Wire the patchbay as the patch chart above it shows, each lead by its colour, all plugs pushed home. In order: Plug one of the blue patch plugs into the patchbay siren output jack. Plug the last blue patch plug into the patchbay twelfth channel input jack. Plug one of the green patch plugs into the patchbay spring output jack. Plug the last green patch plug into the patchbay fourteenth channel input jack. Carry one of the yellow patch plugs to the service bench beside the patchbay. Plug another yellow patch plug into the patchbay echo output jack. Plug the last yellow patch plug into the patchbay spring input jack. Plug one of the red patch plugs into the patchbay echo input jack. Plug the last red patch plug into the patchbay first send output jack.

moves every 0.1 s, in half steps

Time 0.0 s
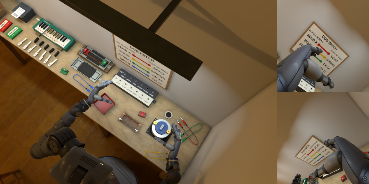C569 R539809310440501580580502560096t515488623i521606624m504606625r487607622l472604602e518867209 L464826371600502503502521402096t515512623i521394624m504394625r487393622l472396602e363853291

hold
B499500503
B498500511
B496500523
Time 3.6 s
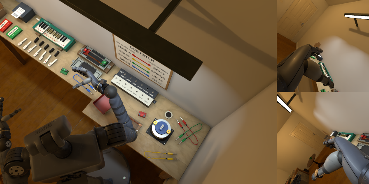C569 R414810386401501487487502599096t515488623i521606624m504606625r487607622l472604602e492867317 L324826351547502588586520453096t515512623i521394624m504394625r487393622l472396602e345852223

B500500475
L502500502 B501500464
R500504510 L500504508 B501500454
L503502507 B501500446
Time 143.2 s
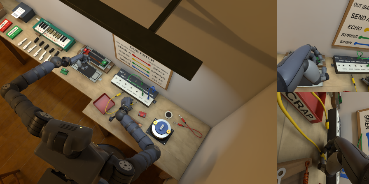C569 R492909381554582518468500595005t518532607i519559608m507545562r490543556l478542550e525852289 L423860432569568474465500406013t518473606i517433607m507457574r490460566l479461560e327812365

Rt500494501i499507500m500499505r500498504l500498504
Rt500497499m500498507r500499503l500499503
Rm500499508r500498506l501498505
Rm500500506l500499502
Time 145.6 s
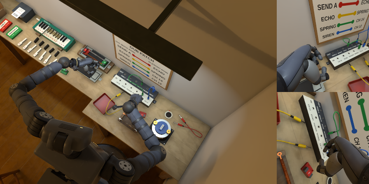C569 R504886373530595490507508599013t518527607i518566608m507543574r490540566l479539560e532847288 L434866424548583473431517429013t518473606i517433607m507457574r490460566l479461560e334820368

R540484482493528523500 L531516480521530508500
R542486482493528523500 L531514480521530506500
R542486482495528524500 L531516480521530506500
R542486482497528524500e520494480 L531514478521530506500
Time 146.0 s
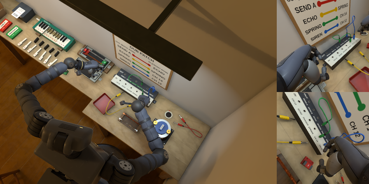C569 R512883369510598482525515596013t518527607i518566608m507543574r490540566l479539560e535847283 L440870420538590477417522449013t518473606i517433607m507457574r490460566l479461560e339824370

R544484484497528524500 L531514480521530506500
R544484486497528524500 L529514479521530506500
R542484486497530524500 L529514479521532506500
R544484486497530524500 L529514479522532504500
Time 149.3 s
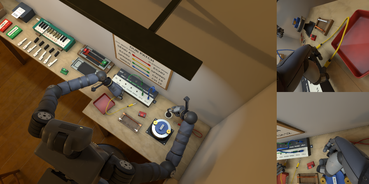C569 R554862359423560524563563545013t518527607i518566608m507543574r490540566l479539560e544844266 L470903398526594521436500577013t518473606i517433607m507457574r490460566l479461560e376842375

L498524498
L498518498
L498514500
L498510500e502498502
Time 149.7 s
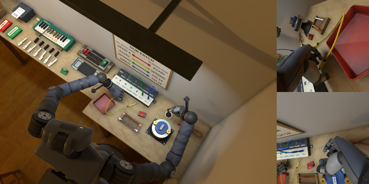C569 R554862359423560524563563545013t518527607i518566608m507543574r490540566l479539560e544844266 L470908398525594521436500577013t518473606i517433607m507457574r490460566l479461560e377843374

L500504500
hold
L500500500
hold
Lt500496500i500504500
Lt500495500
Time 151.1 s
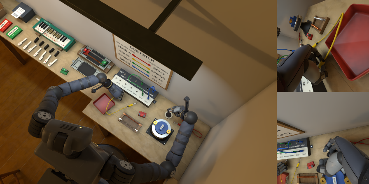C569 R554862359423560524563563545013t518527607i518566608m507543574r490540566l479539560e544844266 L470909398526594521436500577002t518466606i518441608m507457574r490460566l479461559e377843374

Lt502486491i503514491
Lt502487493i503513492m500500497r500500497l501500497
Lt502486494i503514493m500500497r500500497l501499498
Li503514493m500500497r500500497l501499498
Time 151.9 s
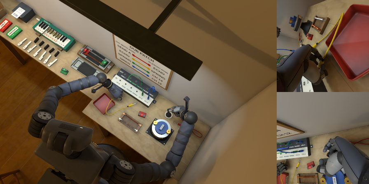C569 R554862359423560524563563545013t518527607i518566608m507543574r490540566l479539560e544844266 L470908398526594521436500577000t518464605i519443607m507457566r490460559l479460553e377843374

L502472500498498500500t501493497i502508495r500499498l500499498
L502458500498494500500t500496499i501506497m500499498
L506442499495486497500r499499499l500499499
L511430496491480494500m500499499
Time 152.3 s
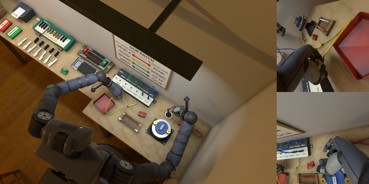C569 R554862359423559524563563545013t518527607i518566608m507543574r490540566l479539560e544844266 L470902398525595521433501575001t518465606i519443607m507456563r491459557l479459551e374841376

L513422495487474491500i501506496r499499499
L514420493486468491500
L514426491484466491500t501492496i502508495r500499499
L515430489482468490500t501490496i502509495
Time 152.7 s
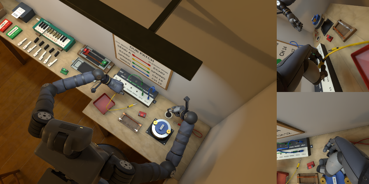C569 R554862359423559524563563545013t518527607i518566608m507543574r490540566l479539560e544844266 L474883396527595517418514556001t517465606i519443607m507455563r490458556l478458551e369838376

L515434487479468492500t502489495i502510494r500499500e483488505
L515436487479468492500t502488494i502512493
L513440486479470494500t502487494
L511442484477470493500i503513492
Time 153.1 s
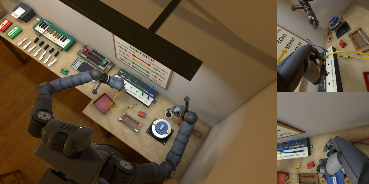C569 R554862359423559524563563545013t518527607i518566608m507543574r490540566l479539560e544844266 L477870393530595509409525533000t517464605i519444607m507455563r490457556l478458551e366836377

L511442484477470493500
L511442486477470493500
L508438489479468494500
L507436493481468494500
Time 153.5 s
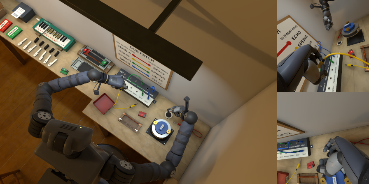C569 R554862359423559524563563545013t518527607i518566608m507543574r490540566l479539560e544844266 L479857390533594501406533507000t517464606i519444607m507455563r490457556l478458551e365835377

L507436497481468494500
L506434499481466494500
L504432503483466492500
L504432503486466491500
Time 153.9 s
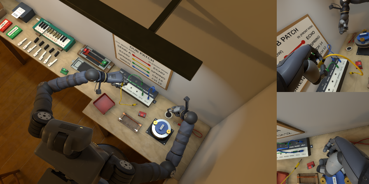C569 R554862359423559524563563545013t518527607i518566608m507543574r490540566l479539560e544844266 L481843390538592497409537479000t517464606i519444607m507455563r490457556l478458551e366835378

L505434503488466489500
L507436504488466487500
L507442504486466487500t503486493i503514492
L510446500486468487500t503485492
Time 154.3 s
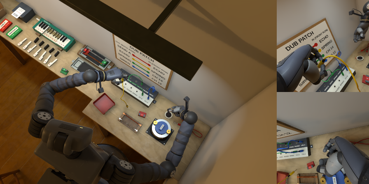C569 R554862359423560524563563545013t518527607i518566608m507543574r490540566l479539560e544844266 L482829391547588499421541454000t517464606i519444607m507455563r490457556l478458551e371837378

L513450497487468485500
L514456493485468485500i503514491
L517464487485468485500
L520472482482470486500
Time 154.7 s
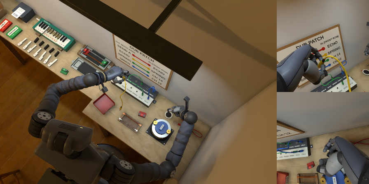C569 R554862359423560524563563545013t518527607i518566608m507543574r490540566l479539560e544844266 L486819389556583502440543433000t518464605i519444607m507455563r490457556l478458551e380840377

L523482478482470488500
L525492477480470490500
L524504474480470490500
L522514474482470490500
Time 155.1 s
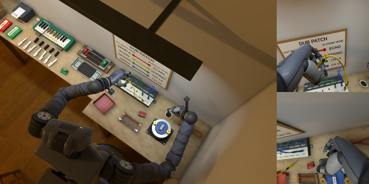C569 R554862359423560524563563545013t518527607i518566608m507543574r490540566l479539560e544844266 L490817385562579503457537417000t518464605i519444607m507455563r490457556l478458551e394845372

L517526477482468490500
L514534480482468488500
L511544484485470485500e506524469
L507550487487470483500e490518478
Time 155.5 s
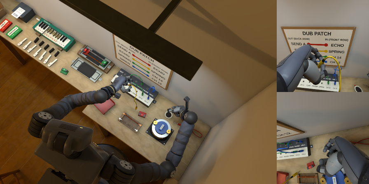C569 R554862359423559524563563545013t518527607i518566608m507543574r490540566l479539560e544844266 L495824380568573509484527405000t518464605i519444607m507455563r490457556l478458551e400852364

L502554492487468485500e487514483
R498500500 L501554494487468485500e495518474
L501552494487468485500e502526462
L500550492487468485500e508532451
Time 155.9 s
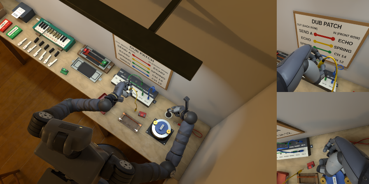C569 R554862359423560524563563545013t518527607i518566608m507543574r490540566l479539560e544844266 L495835379573566519510518402000t518464605i519444607m507455563r490457556l478458551e398856358

L500548492491468486500e508530449
L499548494493470484500e504526452
L496554501495476487500e492522460
L489562512498482491500e475516472
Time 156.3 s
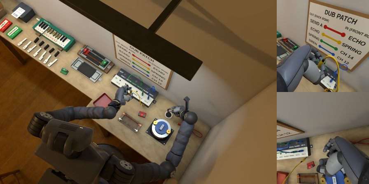C569 R554862359423559524563563545013t518527607i518566608m507543574r490540566l479539560e544844266 L495844379574560530530510405000t518464605i519444607m507455563r490457556l478458551e399862348

L482570527499490496500e458510487
L475576542e446508495
L470578555e442506494
L469574561e445502499
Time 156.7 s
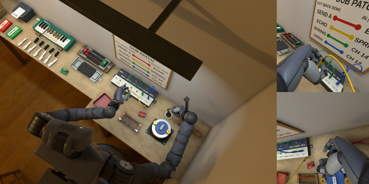C569 R554862359423559524563563545013t518527607i518566608m507543574r490540566l479539560e544844266 L490861387574558534536508407000t518464605i519444607m507455563r490457556l478458551e388864346

L476570558e456496507
L485570554e471494511
L501564547e492496509
L514558544e511498506
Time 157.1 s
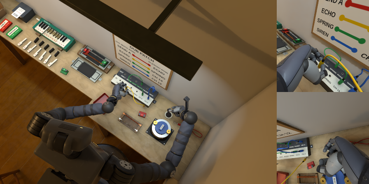C569 R554862359423560524563563545013t518527607i518566608m507543574r490540566l479539560e544844266 L487877399574558534536508407000t518464605i519444607m507455563r490457556l478458551e382863347

L523544539e525496509
L525532538e530494512
L529520539e534492515
L530510543e535490517
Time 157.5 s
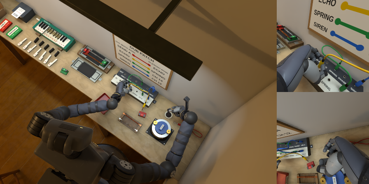C569 R554862359423560524563563545013t518527607i518566608m507543574r490540566l479539560e544844266 L493884408574558534536508407000t518464605i519444607m507455563r490457556l478458551e388862350

L530502545e536488522
L530500543e535482530
L530500543e535480530
L528500542e536480524
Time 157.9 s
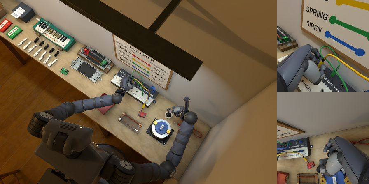C569 R554862359423560524563563545013t518527607i518566608m507543574r490540566l479539560e544844266 L499885417574558534536508407000t518464605i519444607m507455563r490457556l478458551e396858355

L523500535e531486517
L517498526e524488511
L507498518e513494507
Le504498503
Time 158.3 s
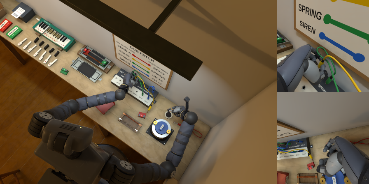C569 R554862358423559524563563545013t518527607i518566608m507543574r490540566l479539560e544844266 L504885423574558534536508407000t517464605i519444607m507455563r490457556l478458551e401856358

hold
hold
hold
hold
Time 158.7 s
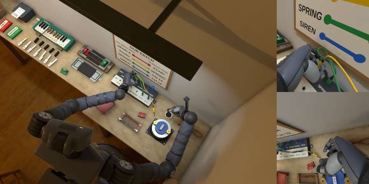C569 R554862359423559524563563545013t518527607i518566608m507543574r490540566l479539560e544844266 L503885423574558534536508407000t517464605i519444607m507455563r490457556l478458551e401856358

hold
L500504502492500498500
L500506502484500497500
L502506500482500496500
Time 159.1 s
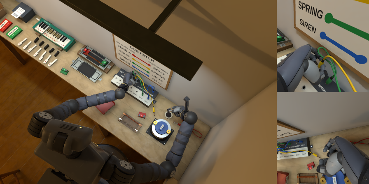C569 R554862359423560524563563545013t518527607i518566608m507543574r490540566l479539560e544844266 L503885423575559531536503407000t517464605i519444607m507455563r490457556l478458551e401856358

L502504500482500496500
L500502500488500498500
hold
hold
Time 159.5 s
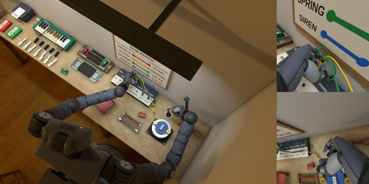C569 R554862359423560524563563545013t518527607i518566608m507543574r490540566l479539560e544844266 L503886423576560526536495407000t517464605i519444607m507455563r490457556l478458551e401855359

hold
L500502500
L502506498
L502508498
L500510500
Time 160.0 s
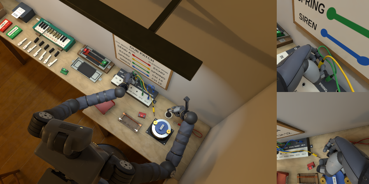C569 R554862359423560524563563545013t518527607i518566608m507543574r490540566l479539560e544844266 L504887423576560526536495407000t517464605i519444607m507455563r490457556l478458551e401855358

L495508503
L493504505
L500500498
L508500489
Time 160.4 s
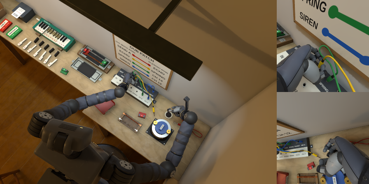C569 R554862359423560524563563545013t518527607i518566608m507543574r490540566l479539560e544844266 L503888423576560526536495407000t518464605i519444607m507455563r490457556l478458551e401856358

L506502499
L500502512
L495500503
L494500489e492502500
